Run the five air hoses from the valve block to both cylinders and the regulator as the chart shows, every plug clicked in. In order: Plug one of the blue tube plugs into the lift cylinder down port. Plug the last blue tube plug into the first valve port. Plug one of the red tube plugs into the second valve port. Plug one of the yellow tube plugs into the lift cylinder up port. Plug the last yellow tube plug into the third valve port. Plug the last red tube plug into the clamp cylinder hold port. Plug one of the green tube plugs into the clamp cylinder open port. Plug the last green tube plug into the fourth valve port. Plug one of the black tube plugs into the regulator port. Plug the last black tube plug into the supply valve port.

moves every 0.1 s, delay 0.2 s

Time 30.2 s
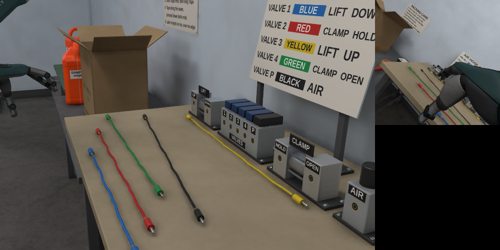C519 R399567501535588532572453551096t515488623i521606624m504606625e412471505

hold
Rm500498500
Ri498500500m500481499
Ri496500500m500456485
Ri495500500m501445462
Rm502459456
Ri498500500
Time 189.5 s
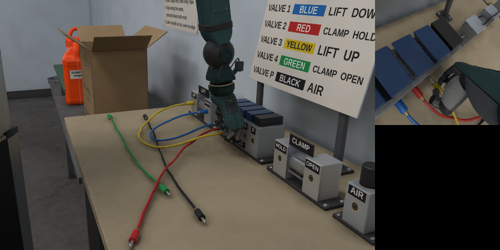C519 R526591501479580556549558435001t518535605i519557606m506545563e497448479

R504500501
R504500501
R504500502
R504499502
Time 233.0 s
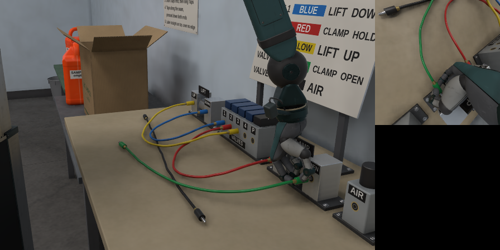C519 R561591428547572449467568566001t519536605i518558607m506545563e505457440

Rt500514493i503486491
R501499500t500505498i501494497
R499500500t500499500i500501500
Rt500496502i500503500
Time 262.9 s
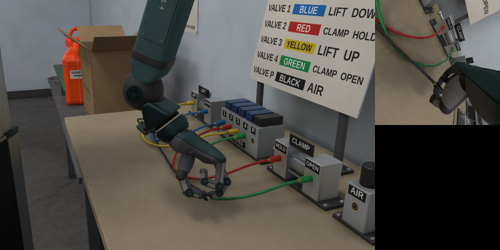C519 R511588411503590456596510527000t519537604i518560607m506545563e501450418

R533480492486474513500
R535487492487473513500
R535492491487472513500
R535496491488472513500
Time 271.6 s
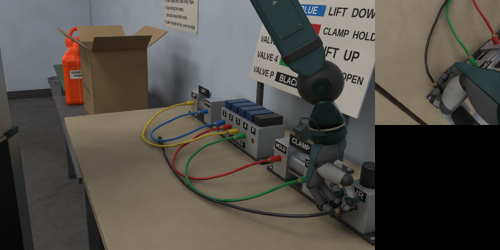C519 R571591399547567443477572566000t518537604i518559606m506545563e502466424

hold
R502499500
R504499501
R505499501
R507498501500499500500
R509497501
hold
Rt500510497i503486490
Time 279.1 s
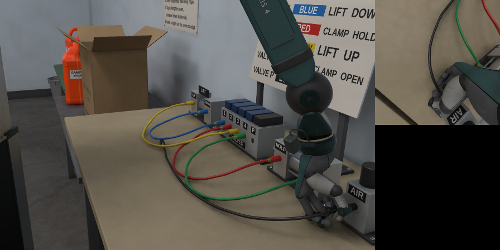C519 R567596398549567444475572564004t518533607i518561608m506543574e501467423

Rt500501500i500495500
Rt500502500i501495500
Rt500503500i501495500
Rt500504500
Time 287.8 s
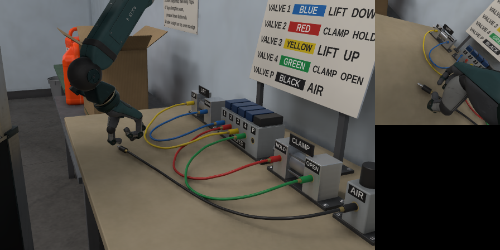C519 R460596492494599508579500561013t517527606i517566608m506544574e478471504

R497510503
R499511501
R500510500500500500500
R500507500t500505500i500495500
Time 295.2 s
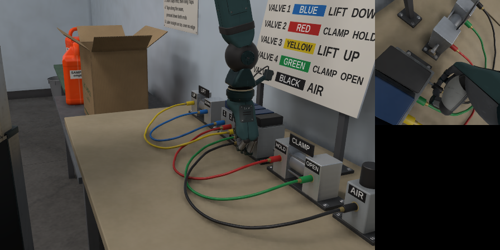C519 R534591482487580559520560423001t518535605i519557607m506545563e502449465

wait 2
R501502500500499499500
R501504500500498499500
R502503501
R504501501
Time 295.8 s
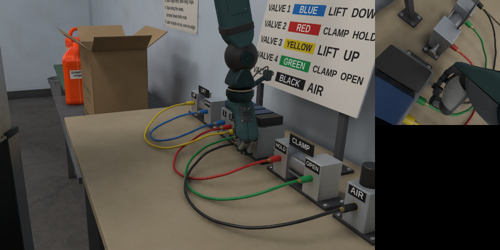C519 R534592483486580559522560423001t518535605i519557607m506545563e502450465

R505500502
R504500502
R504499502
R505499501
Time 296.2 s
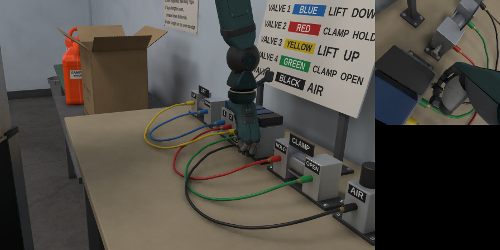C519 R535593483486580559522560423001t518535605i519557607m506545563e502451466

R505499501
hold
hold
hold
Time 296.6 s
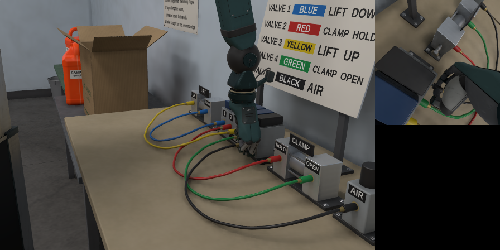C519 R536593483486580559522560423001t517535605i519557607m506545563e502451465

hold
R502499501
R499499500
R496499499
R495500498
R496500498
R498500499
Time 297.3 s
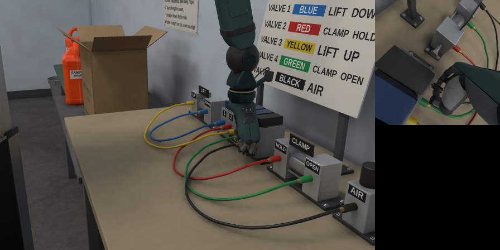C519 R535592483486580559522560423001t518535605i519557607m506545563e502450465

hold
hold
hold
hold
hold
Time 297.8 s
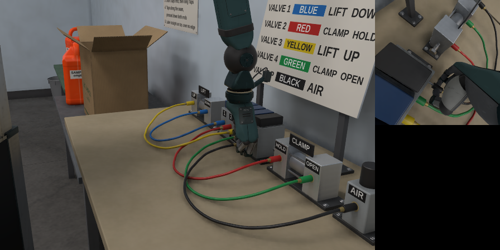C519 R534593483486580559522560423001t518535605i519557607m506545563e502450465

R500498500
R500495500500499500500
R501494500
R501495500
R502497500
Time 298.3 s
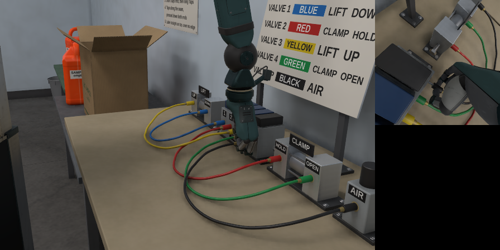C519 R534591483486580558523560423001t518535605i519557607m506545563e502449465

R503498501
R504499502
R504500502
R504500501
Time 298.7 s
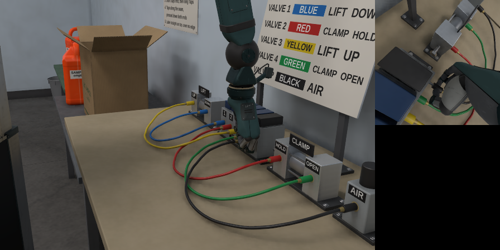C519 R535590483486580558523560423001t518535605i519557607m506545563e502448465

R504500501
R504499501t504517492i504481486
hold
hold
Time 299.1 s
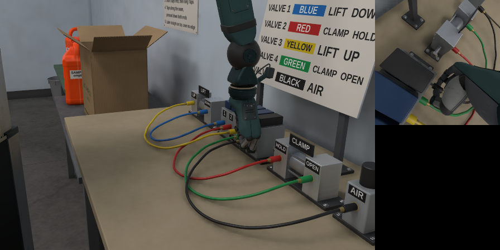C519 R536590483486580558523560423001t517535605i519557607m506545563e502449465

R504500502
hold
Rt505518490
R504499501
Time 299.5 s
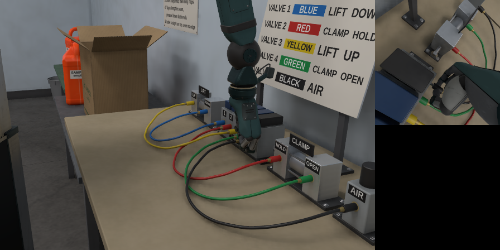C519 R536590483486580558523560423001t517535606i519557607m506545563e502449466

hold
hold
R501500500
R499500499
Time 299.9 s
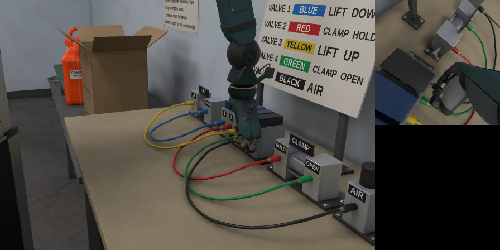C519 R535590483486580558523560423001t517535606i519557607m506545563e502449465

R496500498
R495499498
R495499498
hold
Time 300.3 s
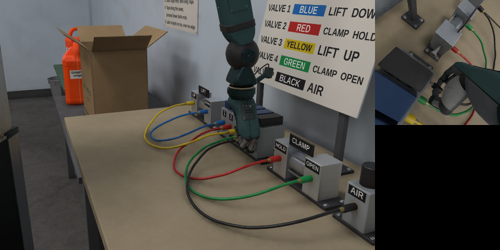C519 R534590483486580558523560423001t520534606i519556607m506545563e502448465

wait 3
R500500500
hold
hold
R501502500500495498500
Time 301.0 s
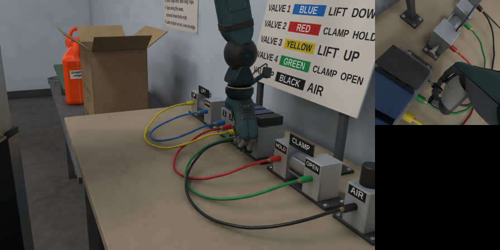C519 R534590482486580558523560423001t520534606i519556607m506545563e502448465

R502504500501491496500
R503503501
R503501501
R504500502
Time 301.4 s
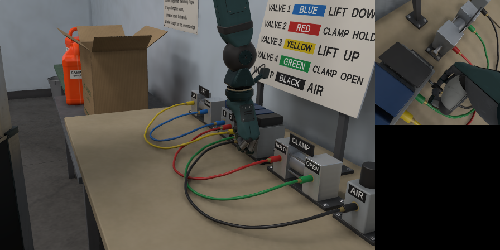C519 R534591482484580558531560426001t520534606i519556607m506545563e502449465

R504500501500500500500
R504500501
R504500501
hold
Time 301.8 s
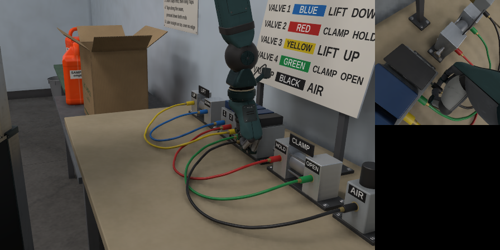C519 R536591483484580558531560426001t520534606i519556607m506545563e502450465

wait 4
Rt501518490i504482487
R502500501
R504500501
R505499502
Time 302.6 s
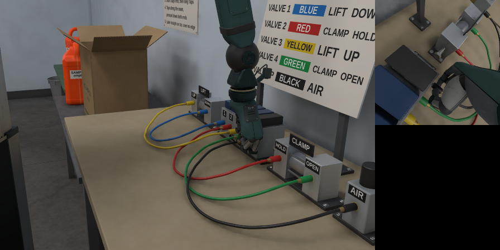C519 R536591483484580558531560426001t519534606i519556607m506545563e502450465

R507498503
R509498504
R507499503
R505499502500499499500t502514493i503486491
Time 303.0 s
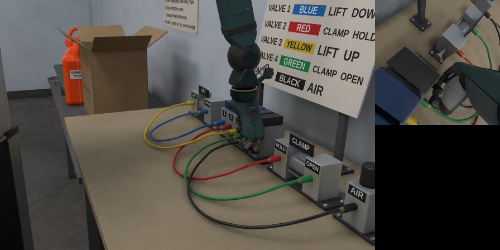C519 R538591484484580558531560426001t518535606i519556607m506545563e502451465

R502499501t501505498i501494497
R500499500t500499500i500501500
R499499500t500496501i500502500
Rt500495501i500503500
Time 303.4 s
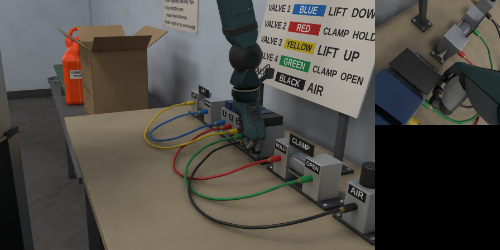C519 R538591484484580558532560426002t518534606i518557607m506545563e502450465

R497500498
R494500497500501501500t500499499i500502499
R492500496t500501499
R492500496i500502500m500499505
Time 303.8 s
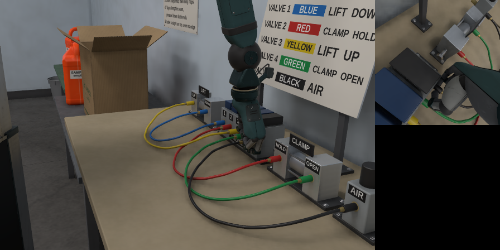C519 R537591483484580558532559426009t518529607i518561607m506545563e503450465

R493500496500501500500m500499506
R493500496500501501500i499502501m500500507
Rm500500506
Rm500500505
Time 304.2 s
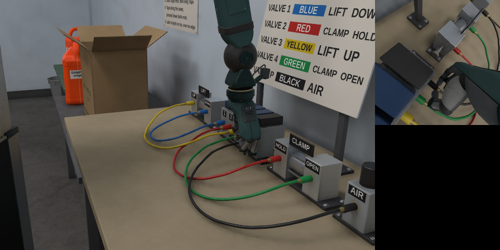C519 R534591482484580558530560426008t518530606i518563607m506544568e503449465

Rt500505500i501495500m500500504
hold
hold
Ri500495500
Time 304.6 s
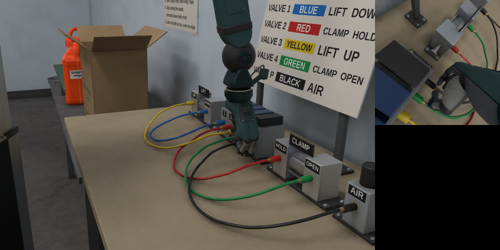C519 R533591482484580558530560425005t518533606i518562608m506544574e503449465

Ri500495500
Rt499501500i500495500
Rt500502500i501495500
Rt500502499i501496498
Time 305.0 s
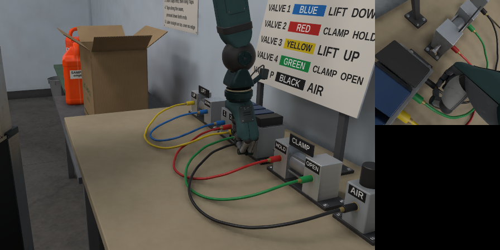C519 R533591482484580558530560425000t518535606i519556608m506544574e503449465

Rt501511494i502489493m500500498
Rt502519488i504483487m500500497
Rt502520487i503481486m500500497
Rm500500497
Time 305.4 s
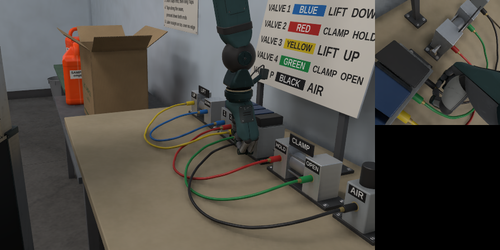C519 R533591481484580558530560425000t518537606i521553608m506544573e503449465

Rm500500497
Rt503520488m500500497
Rt503520487m500500497
R502500501i504481486m500500497
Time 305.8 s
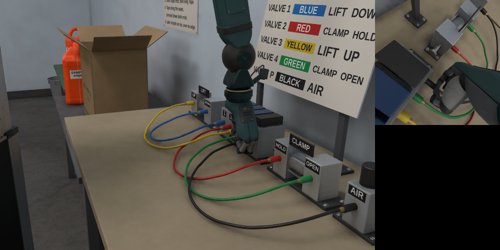C519 R533591482484580558530560425000t518538606i519553607m506544569e503449465

R505500502
R509499503m500500497
R512498503
R514497504
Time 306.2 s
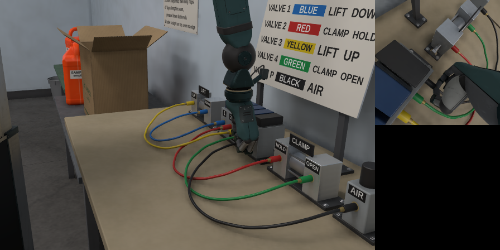C519 R533591482483580558529560425000t518538606i519553608m506544566e503449465

R515498505m500501498
R515498505
R517497505
hold
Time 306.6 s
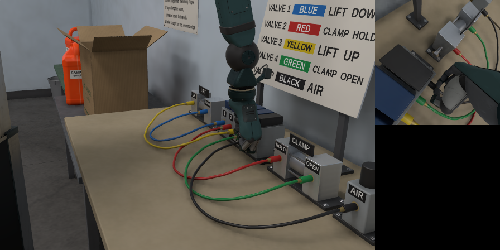C519 R535591482483580558529560425000t517538606i519553608m506545563e503450465

R516498505
R510499503
R503500501
R498501499
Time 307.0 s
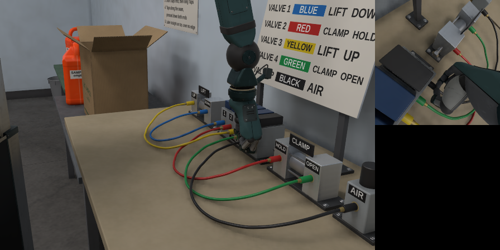C519 R535591482483580558529560425000t517538606i519553608m506545563e503450465

R495501499
R496501499
R496501499
hold
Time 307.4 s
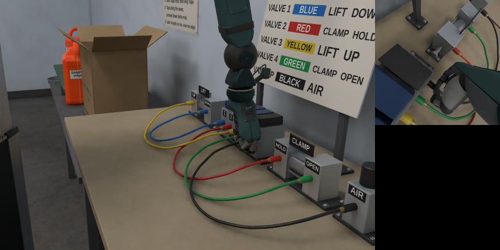C519 R535591482484580558530560425000t517538606i519553608m506545562e503449465

hold
R500500500500500500500
hold
hold
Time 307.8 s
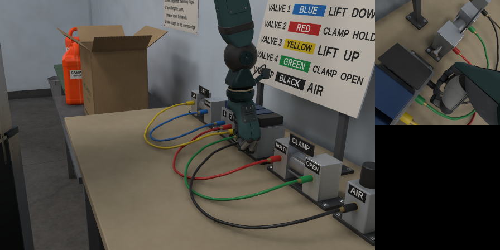C519 R535591482484580558530560426000t517538606i519553608m506545562e503449465

hold
R500500500
hold
hold
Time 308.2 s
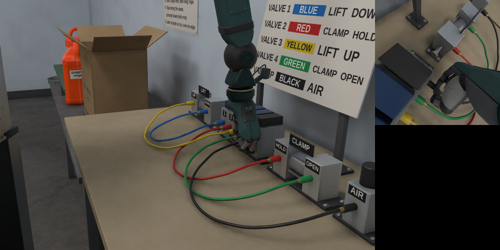C519 R535591482484580558530560426000t517538606i519553608m506545562e503449465

hold
Rt503520487i504481486
R498500499t502511493i502491492m500499503
R496501499t500493500i499510499m500499506
Rt499484501i498518499m500499510
R497500499t498481502i497521500m500500509
Rm500500506
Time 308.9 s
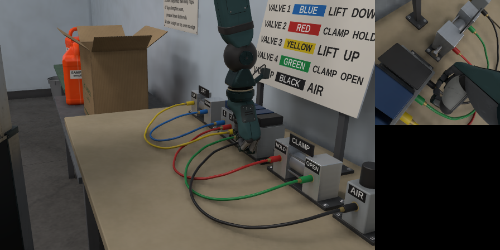C519 R534591482484580558530560426000t518535605i519557606m506544567e503449465

Rt500494499
Rt500498499
hold
hold
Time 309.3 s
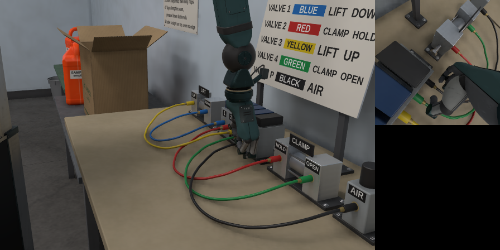C519 R534591482484580558530560426026t516519607i516575607m506544574e503449465

R500499499
R501493495500501500500
R502485491
R501475486500500497500
R495469485501497495500
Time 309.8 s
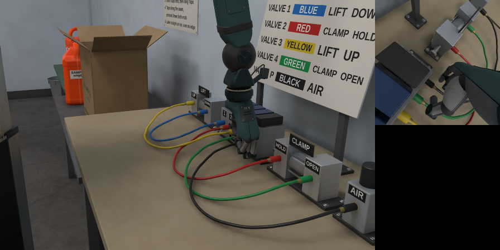C519 R534589481485580558529560425026t516519606i516576607m506544574e503446463

R480466487501492492500
R466468491500487489500
R456472494500484487500
R453477496499483487500
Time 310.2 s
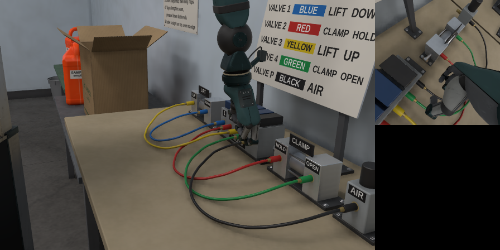C519 R529577475488581558540557428026t516519606i516576607m506544574e501431460

R453479497498483488500
R455481497498485489500
R460483498498488491500
R466485499499492494500
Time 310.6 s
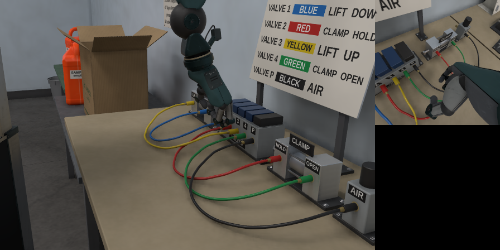C519 R511567472490584553565546440026t516519606i516576607m506544574e498422460

R475489500499495497500
R483493500
R492497501500499500500
R497499501
